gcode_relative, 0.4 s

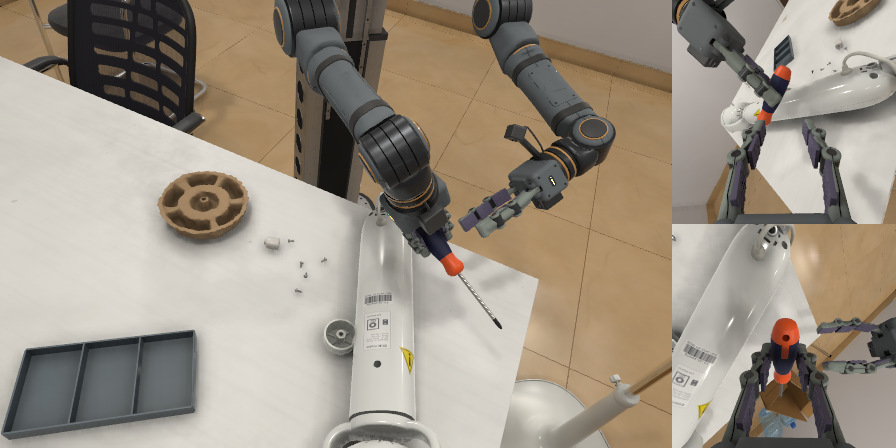R 550 -78 163, -6 48 -87, -18 86 49, 30. L 539 12 161, 20 -89 -41, -75 13 -65, 50. Camera 916 -405 683, -61 27 -74, 32 95 9

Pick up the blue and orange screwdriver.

T1 G91 G1 X0.0 Y0.0 Z0.0 A0.0 B0.0 C0.0 S0.0
T2 G91 G1 X24.7 Y-6.5 Z11.0 A6.5 B-13.0 C-8.9 S49.7
